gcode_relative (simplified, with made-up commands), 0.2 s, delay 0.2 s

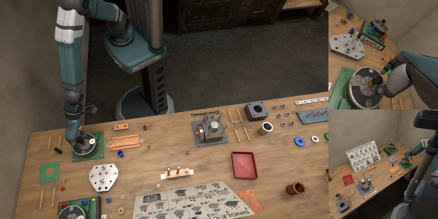R 509 361 121, 5 3 -100, 79 61 6, 19, tips 15 23 124, 16 71 125, 6 44 72. Base. Camera 361 872 1014, -27 -41 -87, -83 56 -1

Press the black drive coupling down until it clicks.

G91 G1 X-0.2 Y-0.5 Z2.0 A0.0 B0.0 C0.0 S19.2
